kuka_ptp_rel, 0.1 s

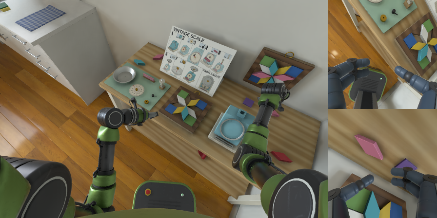R joints 26 23 78 -38 -60 -111, 639 -556 885, 33 -18 -93, -13 96 -23, 33, tips 0 -25 130, 12 24 131, -12 24 131. L joints -2 -14 134 43 -83 110, 442 123 942, 37 -10 -92, 25 -95 20, 48, tips 0 33 130, 12 -32 131, -12 -32 131. Torso joints 630. Base. Camera 100 4 1621, 51 4 -86, 7 -100 0

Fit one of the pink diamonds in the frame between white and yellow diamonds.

R: PTP_REL {A1 1.27, A2 2.78, A3 -3.86, A4 3.79, A5 -0.89, A6 -6.89}
L: GRIP(48.4)
